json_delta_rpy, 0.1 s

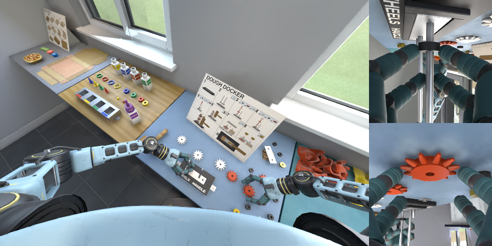R 223 -290 26, -5 64 -77, -100 -8 0, 57, tips 18 -37 131, 19 37 131, -19 36 131, -19 -37 131. L 299 -9 67, -25 -83 -51, 96 -28 0, 18, tips 18 16 130, 19 -19 131, -19 -10 129, -19 10 130. Base. Camera 123 3 703, 56 4 -83, 6 -100 0

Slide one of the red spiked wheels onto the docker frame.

{"left": {"position": {"x": -0.4, "y": -0.1, "z": -4.0}, "grip": 0.03, "ring": {"ring_x": 0.0, "ring_y": -1.1, "ring_z": 0.9}}}
